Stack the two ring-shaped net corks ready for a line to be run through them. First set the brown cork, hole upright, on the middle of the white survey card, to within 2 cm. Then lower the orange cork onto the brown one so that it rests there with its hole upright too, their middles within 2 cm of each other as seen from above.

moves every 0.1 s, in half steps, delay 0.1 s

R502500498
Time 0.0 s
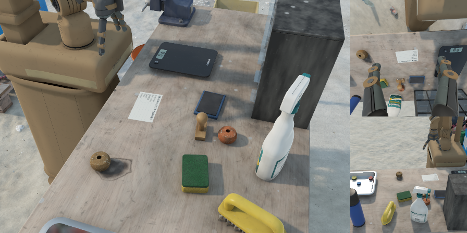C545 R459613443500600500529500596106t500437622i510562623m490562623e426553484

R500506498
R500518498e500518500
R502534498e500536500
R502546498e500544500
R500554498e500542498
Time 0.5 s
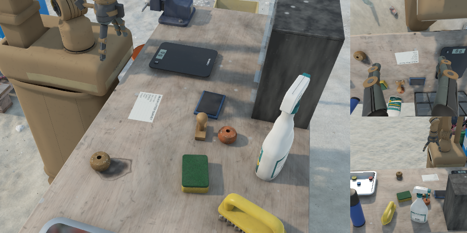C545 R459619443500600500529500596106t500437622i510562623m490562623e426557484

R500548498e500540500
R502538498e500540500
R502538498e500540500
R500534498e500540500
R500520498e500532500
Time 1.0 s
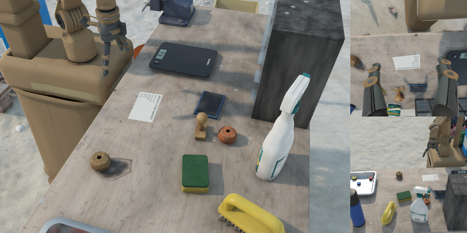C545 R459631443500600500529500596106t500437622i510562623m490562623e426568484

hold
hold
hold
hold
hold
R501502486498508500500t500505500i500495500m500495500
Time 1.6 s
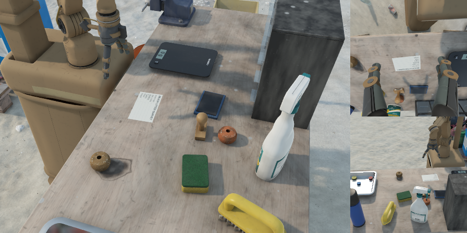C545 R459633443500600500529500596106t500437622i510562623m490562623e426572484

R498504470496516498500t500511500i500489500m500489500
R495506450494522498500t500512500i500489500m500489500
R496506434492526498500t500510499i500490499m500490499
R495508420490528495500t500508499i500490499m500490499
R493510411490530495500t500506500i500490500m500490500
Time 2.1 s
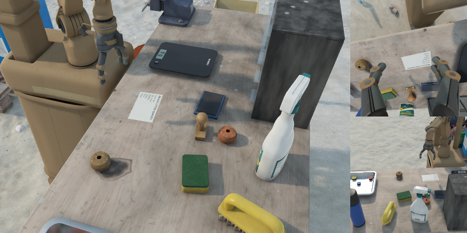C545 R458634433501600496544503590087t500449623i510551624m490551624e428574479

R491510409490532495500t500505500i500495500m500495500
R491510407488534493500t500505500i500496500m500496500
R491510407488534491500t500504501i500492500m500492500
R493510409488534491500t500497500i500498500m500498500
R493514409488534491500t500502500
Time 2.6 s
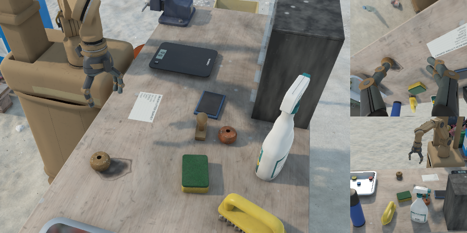C545 R456636408505599487569506572069t500457622i510541623m490541623e432581464

R493520409488534491500
R493530415490532491500i500502500m500502500
R494538424491532489500
R497542442491530489500
R498542460492526492500
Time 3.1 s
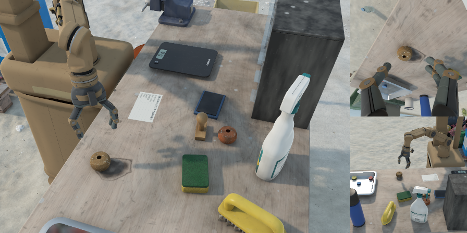C545 R454643385507597477589504546068t500458622i510540623m490540623e434596448

R499534478492522492500
R500524492494516494500
R502512498496510496500
hold
hold
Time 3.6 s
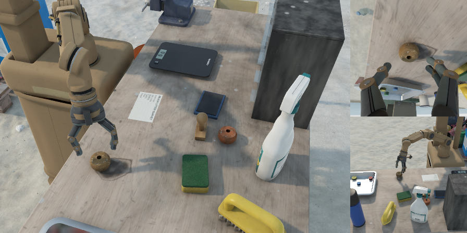C545 R453652379509595471596500529068t500458622i510541623m490541623e433598446

hold
R500512498
R502524496
R502536496
R502544496
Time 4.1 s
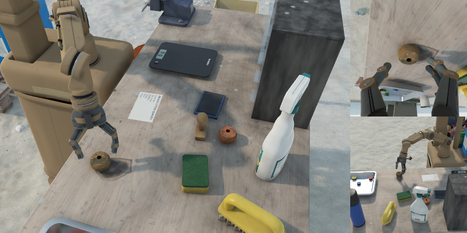C545 R453655378509595470596500528068t500458622i510541623m490541623e433599446

R502536494
R502524496
R502512498
hold
R500500500
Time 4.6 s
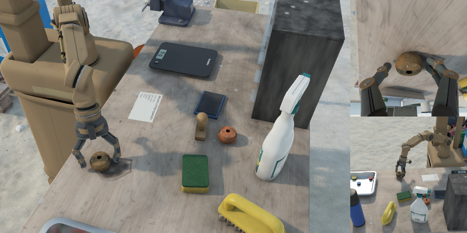C545 R454662378509595470596500528068t500458622i510541623m490541623e434601445

hold
Rt500502500i500497500m500497500
Rt500508500i500492500m500492500
Rt500511500i500488500m500488500
Rt500510500i500488500m500488500
Rt500507500i500495500m500495500
Rt500504500i500496500m500496500
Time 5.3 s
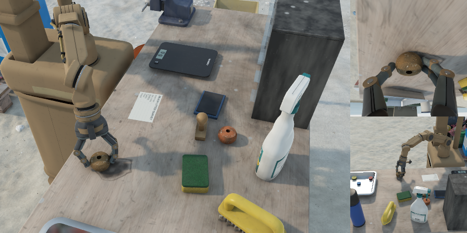C545 R454662378509595470596500528047t500468622i510530623m490530623e433601445

Rt500502500i500498500m500499500
Rt500503499i500497499m500497499
R502498500t500504499i500496499m500496499
R500488502
R500472506i500497500m500497500
R505454520
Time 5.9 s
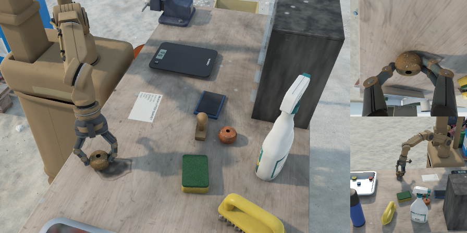C545 R453660378509595470596500528045t500469622i510529623m490529623e433600445

R512442535500504500500
R523454555502512500500
R534472574504518500500
R541486584504524500500
R545496585502528500500
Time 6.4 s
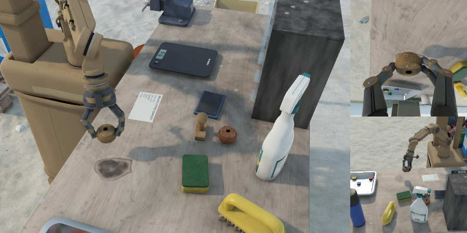C545 R459649392506595470598500518045t500469622i510529623m490529623e434588456

R545502585502530500500
R545502587504532500500
R545502587504534500500
R545502585502534500500
R545506583500534500500
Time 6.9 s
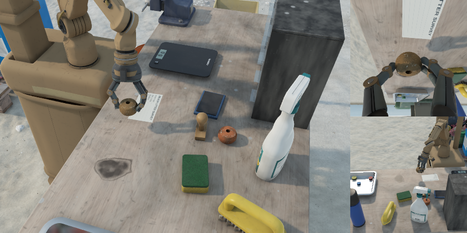C545 R471649417496596471599500488045t500469622i510529623m490529623e439580470

R544512579500532500500
R533526562500528500500
R522538541500526500500
R513536521502520498500
R506528506502512498500
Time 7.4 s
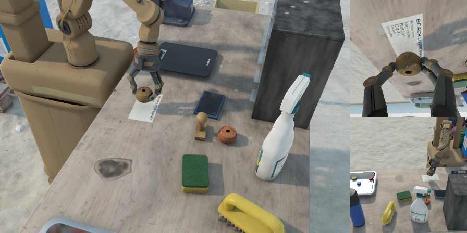C545 R479655433488595471592500461045t500469622i510529623m490529623e445580476

R502516500
hold
hold
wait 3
R500500496
hold
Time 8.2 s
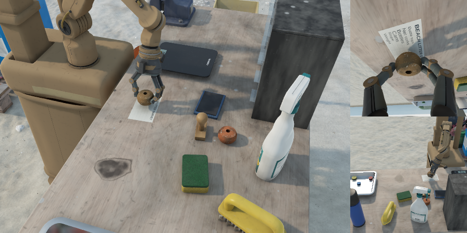C545 R480658434487595472591500458045t500469622i510529623m490529623e446581476

hold
R502500498
hold
R500502498
R498512500
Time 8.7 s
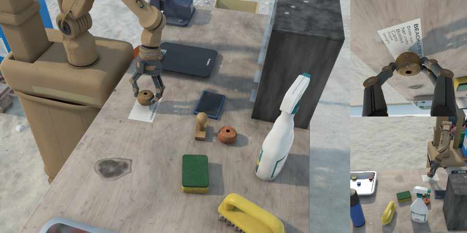C545 R480658434487595472591500458045t500469622i510529623m490529623e446581475

R498522500
R500522498
R500518498
hold
hold
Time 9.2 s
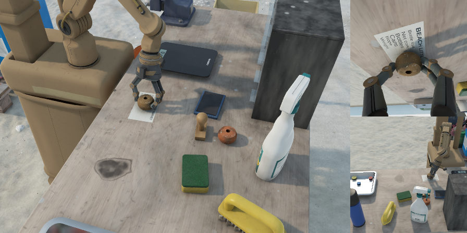C545 R480662434487595472591500458045t500469622i510529623m490529623e448582475

hold
R500502498t500502500i500498500m500498500
Rt500501500i500499500m500499500
Rt500499500i500501500m500501500
R500500498t500498500i500502500m500502500
Rt500497500i500503500m500503500
R500496498500502500500t500497500i500503500m500503500
R500488498496508496500t500493500i500508500m500508500
R502478498492514492500t500488500i500512500m500513500
R504470498489520485500t500484500i500517500m500517500
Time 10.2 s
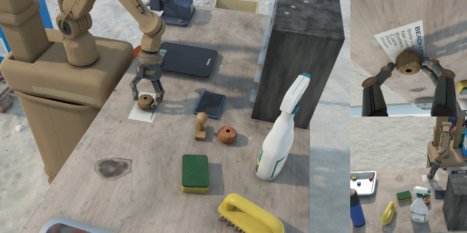C545 R480661434488595471590498456053t500465622i510533623m490533623e447582475

R508464496485526481500t500482500i500518500m500519500
R512462493485528479500t500485500i500517500m500517500
R519462491485528477500
R525464487487528477500
R529466486487528477500t500498500
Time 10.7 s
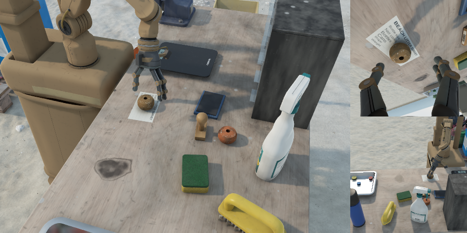C545 R483651432497592461574476438100t500443623i510557624m490557624e442578479

R533470484487526477500
R535472482489526475500
R537476480489526473500
R539478480489524473500
R541480478490524471500
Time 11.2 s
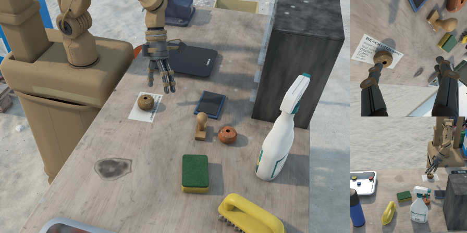C545 R492643428506587451548454425104t500441622i510559624m490559624e444578480

R543484478492524471500
R545488479492524471500
R545490477492524471500
R545492477494522470500
R545494477494522468500
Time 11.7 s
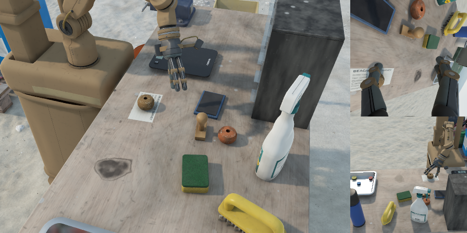C545 R504638422516579441515439422104t500441623i510559624m490559624e449582478

R545496477494522468500
R547498477494520468500
R548500475496520468500
R546504475496520468500
R545506477496518466500
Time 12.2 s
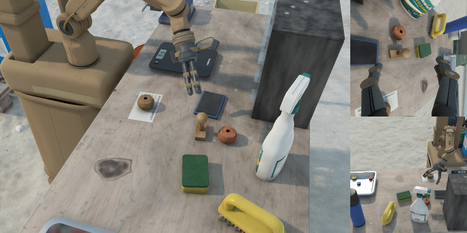C545 R518637416525570433479437425104t500441623i510559624m490559624e456588476

R543508476498518466500
R544510474498516466500
R544514474498516464500
R544516474498516464500
R541520476500514464500
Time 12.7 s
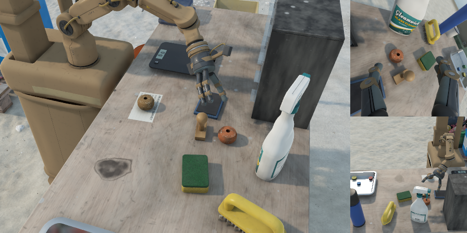C545 R530640410534559427447448433104t500441623i510559624m490559624e463598473

R539524476500514464500
R535526476500512464500
R531530480502512464500
R527532482502512464500
R523530483502508466500
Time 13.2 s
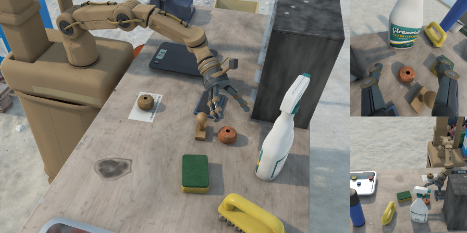C545 R541646404542547422424471442104t500441623i510559624m490559624e469613470

R517530485502506472500
R511524489501504480500
R504516492501502488500
R502508496
hold
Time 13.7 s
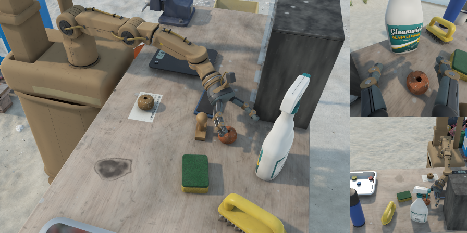C545 R545653400547538420416490446104t500441623i510559624m490559624e471624468

hold
hold
R496512502506502502500
R494526506510502505500
R493532510514500507500
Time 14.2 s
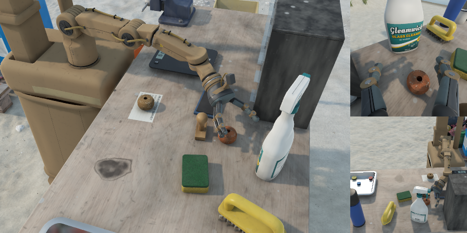C545 R545655401546539420416490446104t500441623i510559624m490559624e471626468

R491532512518498509500
R491526510514500509500
R494518508510500507500
R496512506508500504500
R498506502
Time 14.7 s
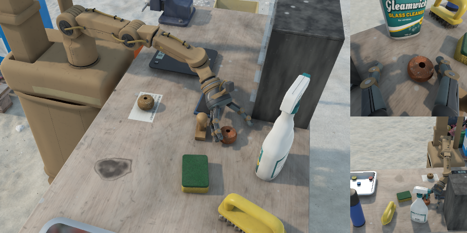C545 R543662404543551426417491445104t500441623i510559624m490559624e471626468

R498504500
hold
hold
hold
Rt500506500i500495500m500495500
Rt500511500i500490500m500490500
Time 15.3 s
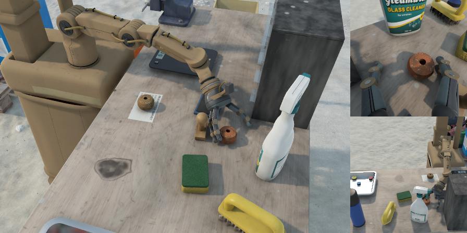C545 R543663404543553427417491445103t500441623i510559624m490559624e471626468

Rt500511500i500489500m500489500
Rt500509499i500490499m500490499
Rt500506499i500490499m500490499
Rt500504500i500489500m500489500
Rt500505500i500488500m500488500
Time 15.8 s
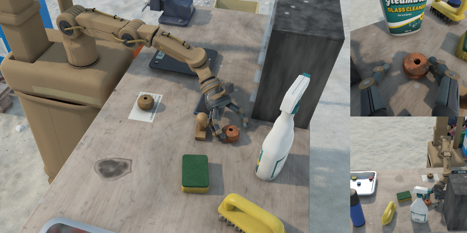C545 R543663404543553427417491445074t500455622i510543623m490543623e471626468

Rt500506500i500495500m500494500
Rt500508500i500495500m500495500
Rt500508500i500496500m500496500
Rt500497500i500498500m500498500
Rt500501500i500495500m500495500
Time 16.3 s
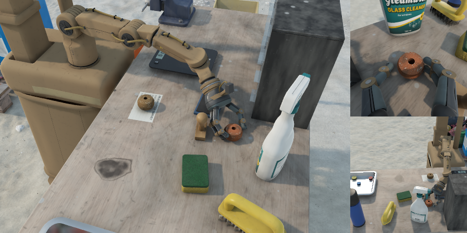C545 R543663404543553427417491445056t500463622i510534623m490534623e471626468

Rt500501500i500498500m500498500
Rt500504500
Rt500505500
Rt500502500i500498500m500498500
Rt500505499i500496499m500496499
Rt500501500i500499500m500499500
